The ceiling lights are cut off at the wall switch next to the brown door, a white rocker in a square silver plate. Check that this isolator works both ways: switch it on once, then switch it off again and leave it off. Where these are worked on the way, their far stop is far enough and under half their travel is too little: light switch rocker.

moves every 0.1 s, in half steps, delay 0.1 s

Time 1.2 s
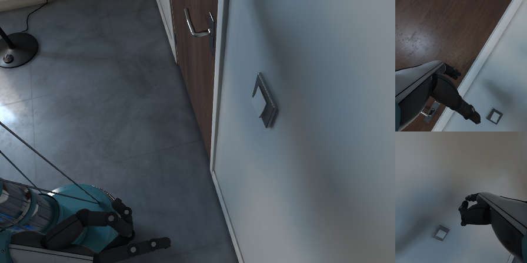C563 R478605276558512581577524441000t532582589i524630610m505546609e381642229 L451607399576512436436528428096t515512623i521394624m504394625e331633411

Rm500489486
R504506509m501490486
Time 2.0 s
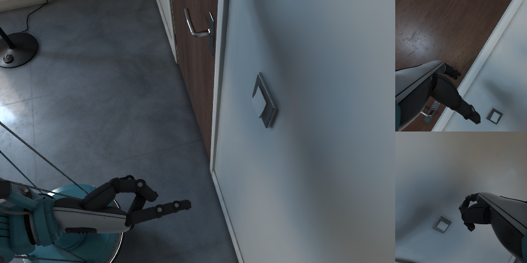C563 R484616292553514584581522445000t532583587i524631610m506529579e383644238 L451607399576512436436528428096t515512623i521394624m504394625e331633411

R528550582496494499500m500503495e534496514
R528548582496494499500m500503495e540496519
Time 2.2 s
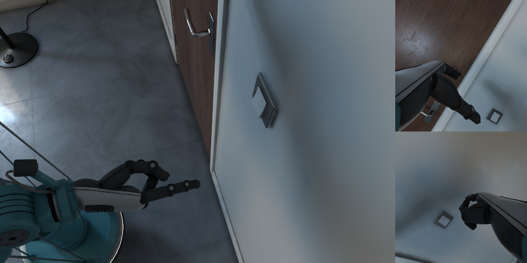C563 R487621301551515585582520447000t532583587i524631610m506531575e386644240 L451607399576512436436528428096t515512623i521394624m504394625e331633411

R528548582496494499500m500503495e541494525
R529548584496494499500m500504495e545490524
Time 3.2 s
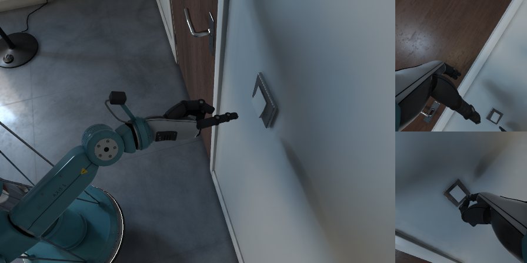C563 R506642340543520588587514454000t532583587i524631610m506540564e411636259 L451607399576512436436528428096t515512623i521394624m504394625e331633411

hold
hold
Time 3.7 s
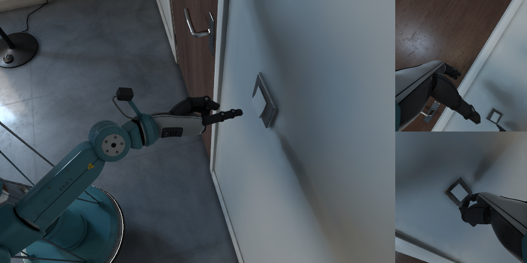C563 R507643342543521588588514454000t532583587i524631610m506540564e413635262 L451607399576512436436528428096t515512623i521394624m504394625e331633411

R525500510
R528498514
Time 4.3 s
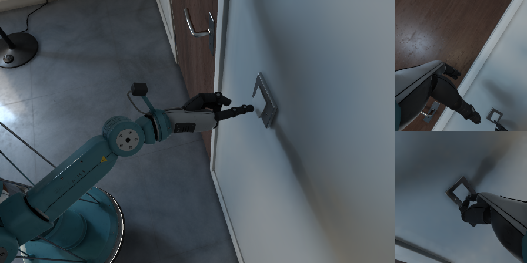C563 R514643344543521588588514454000t532583587i524631610m506540564e417631267 L451607399576512436436528428096t515512623i521394624m504394625e331633411

R511500503i501505495
R509500502i502506494
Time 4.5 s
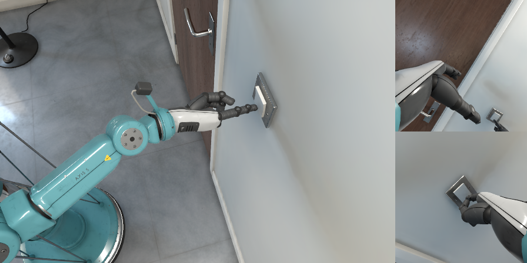C563 R516643345543521588588514454000t532583587i524631610m506540564e418630268 L451607399576512436436528428096t515512623i521394624m504394625e331633411

Ri503507493
Ri504507493
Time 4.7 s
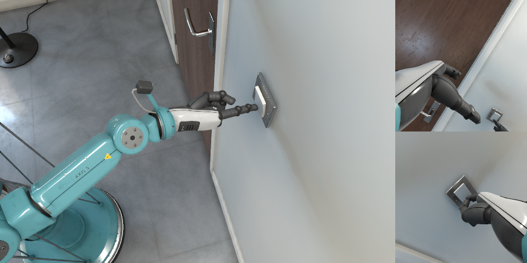C563 R516642345543521588587514453000t532583587i523631610m506540564e418630269 L451606399576512436436528428096t515512623i521394624m504394625e331633411

Ri505507493
R506500499i507507493
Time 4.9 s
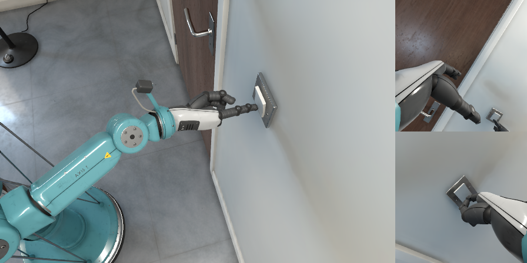C563 R516642345544521587587514453000t532583587i523631610m506540564e418630269 L451606399576512436436528428096t515512623i521394624m504394625e331633411

R495498495
R484494492i507506493e496510474
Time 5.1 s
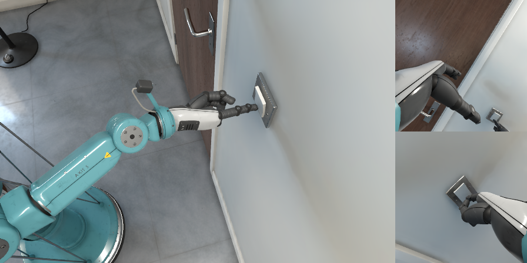C563 R516643345544521587587515453000t532583587i524632609m506540564e418630269 L451606399576512436436528428096t515512623i521394624m504394625e331633411

R476486494i503507493e495510470
R478474495i497502498
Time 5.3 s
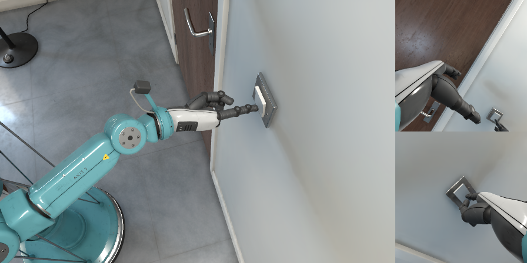C563 R514642344543521588587515453000t532583587i530635606m506540564e417631267 L451607399576512436436528428096t515512623i521394624m504394625e331633411

R487466499i495498501
R500466500i495495504
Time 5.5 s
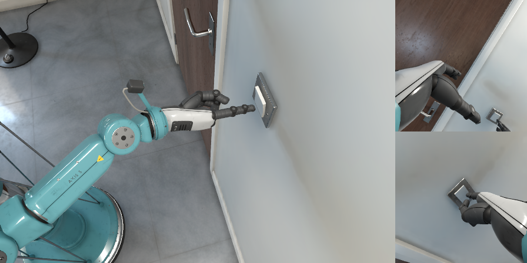C563 R512639343543521588587515454000t532583587i530638603m506540564e417632264 L451606399576512436436528428096t515512623i521394624m504394625e331633411

R511472501i498496503
R517482504
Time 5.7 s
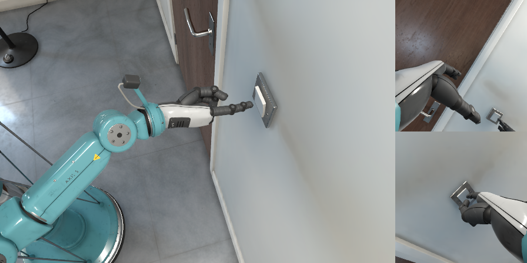C563 R512636344543521588587515454000t532583587i526634606m506540564e417631263 L451607399576512436436528428096t515512623i521394624m504394625e331633411

R517490504
R516496504
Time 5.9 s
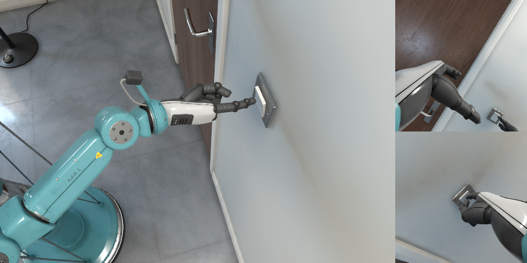C563 R513634344543521588588515454000t532583587i525633607m506540564e419630264 L451607399576512436436528428096t515512623i521394624m504394625e331633411

R516498504
R511500503i499498502
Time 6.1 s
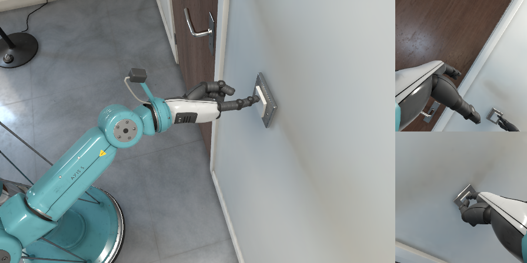C563 R515633344543521588588514454000t532583587i525633608m506540564e420629265 L451607399576512436436528428096t515512623i521394624m504394625e331633411

R506502501
R507502502i499496504
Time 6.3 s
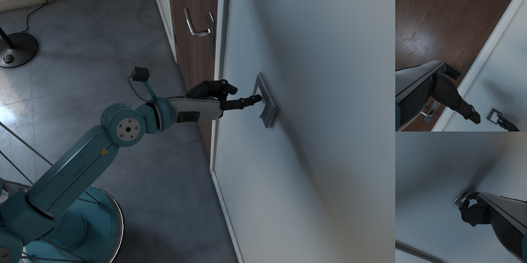C563 R516633344543521588587514453000t532583587i525632608m506540564e421628266 L451606399576512436436528428096t515512623i521394624m504394625e331633411

Ri500495504
hold
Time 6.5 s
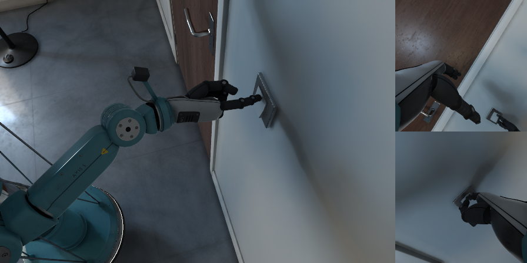C563 R516633344544521587587514453000t532583587i524631610m506540564e421628266 L451606399576512436436528428096t515512623i521394624m504394625e331633411

R500502502t498485518i499468515m500498517
R485500491500496500500t487442537i497441513m499523554
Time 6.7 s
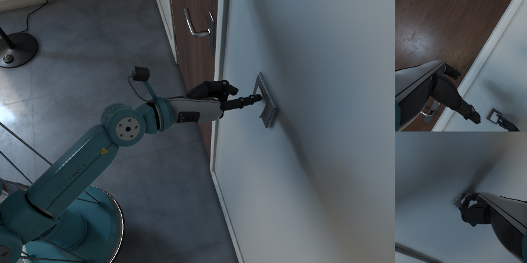C563 R516633344544521587587514452000t532583587i524629611m506540564e420628266 L451606399576512436436528428096t515512623i521394624m504394625e331633411

R469496473501498498500t486427534i497459510m499543557e483520457
R447490453t488434520i498492502m499554541e471530439
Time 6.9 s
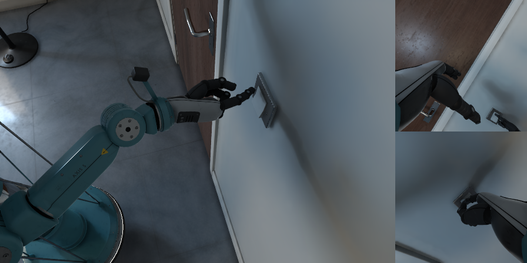C563 R515633344544521588587514453000t530568605i523600624m505538584e420629265 L452607400576512436436528428096t515512623i521394624m504394625e331633411

R434486442501500498500t492454504i500519500m499541513e458534430
R429484439t496471498i500522498m500530502e454532429
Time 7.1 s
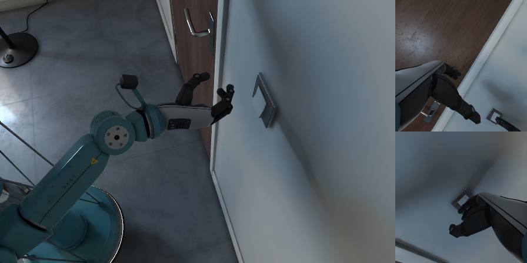C563 R510632339544520588587514453046t519518625i521583626m505575623e417632258 L451607399576512436436528428096t515512623i521394624m504394625e331633411

R430484441500502498500t498483497i500514498m500519500e454524431
R441484451t499491498m500511500
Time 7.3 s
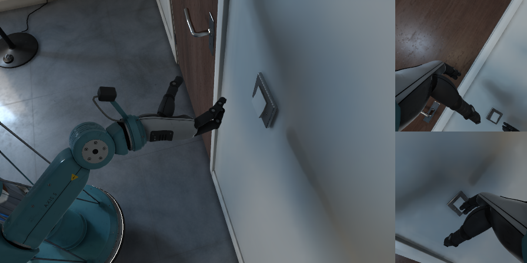C563 R503630332544520588587513453085t516497625i521598626m504595626e412636251 L451607399576512436436528428096t515512623i521394624m504394625e331633411

R456488463i500503499
R477494481
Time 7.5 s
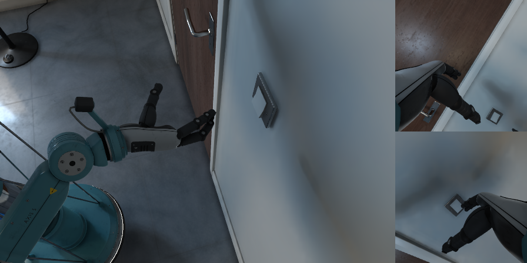C563 R496628327545520587587512452096t516489623i521605624m504606625e408637244 L451607399576512436436528428096t515512623i521394624m504394625e331633411

R492498494
hold
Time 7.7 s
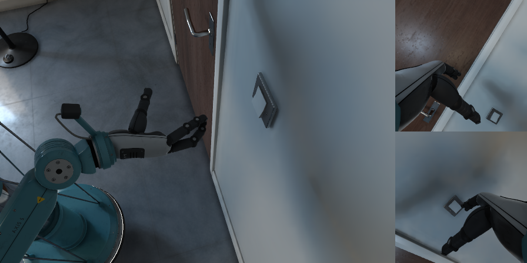C563 R493628324545520587587512452096t515488623i521603625m504606626e405638242 L451606399576512436436528428096t515512623i521394624m504394625e331633411

hold
Ri500504499
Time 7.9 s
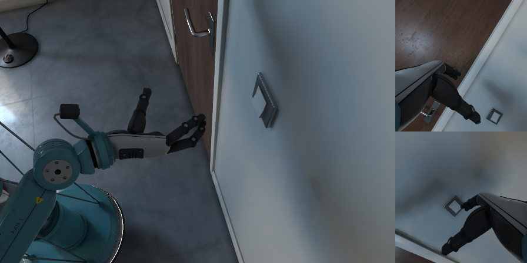C563 R493627324545519587587512452096t515488623i521602625m504606626e405638241 L451607399576512436436528428096t515512623i521394624m504394625e331633411

hold
hold
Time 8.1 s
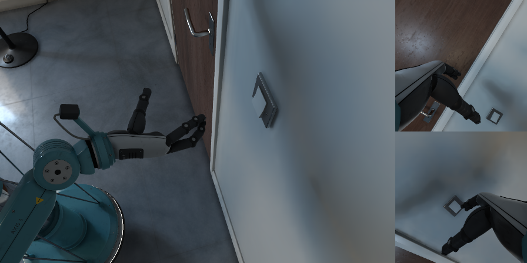C563 R493627324545519587587512452096t515488623i521603625m504606626e405638241 L451607399576512436436528428096t515512623i521394624m504394625e331633411

hold
hold
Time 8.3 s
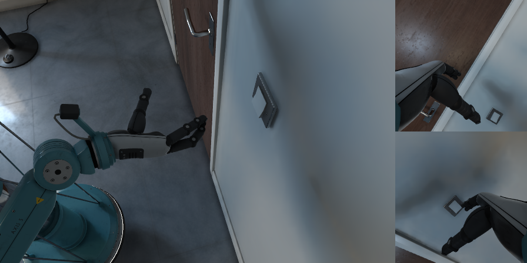C563 R493627324545519587587512452096t515488623i521606624m504606626e405638241 L451607399576512436436528428096t515512623i521394624m504394625e331633411

hold
hold
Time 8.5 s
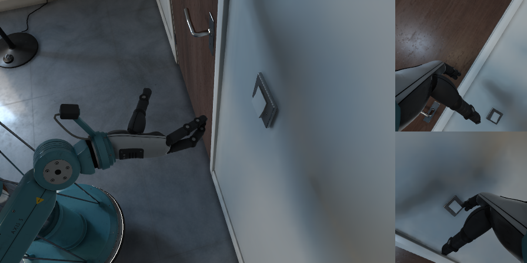C563 R493627324545519587587512452096t515488623i521606624m504606626e405638241 L451607399576512436436528428096t515512623i521394624m504394625e331633411

hold
hold
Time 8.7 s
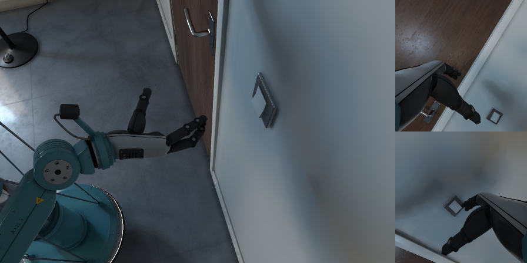C563 R493627324545519587587512452096t515488623i521606624m504606626e405638241 L451607399576512436436528428096t515512623i521394624m504394625e331633411

hold
hold
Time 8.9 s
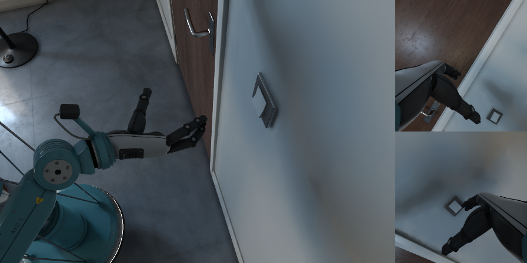C563 R493627324545519587587512452096t515488623i521606624m504606626e405638241 L451607399576512436436528428096t515512623i521394624m504394625e331633411

done
